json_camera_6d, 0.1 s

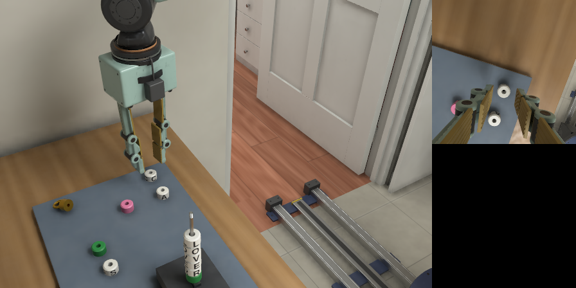R -145 25 963, 0 79 61, 77 -39 51, 41. Base. Camera 1526, 0 -79 -61
{"arm": {"position": [-0.145, 0.025, 0.963], "rotation": [-0.643, -0.470, 0.604, 0.766, -0.391, 0.510], "gripper": 0.041}, "base": [0.000, 0.000, 0.000]}

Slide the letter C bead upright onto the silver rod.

{"arm": {"position": [-0.145, 0.033, 0.969], "rotation": [-0.642, -0.474, 0.603, 0.767, -0.390, 0.509], "gripper": 0.041}, "base": [0.000, 0.000, 0.000]}
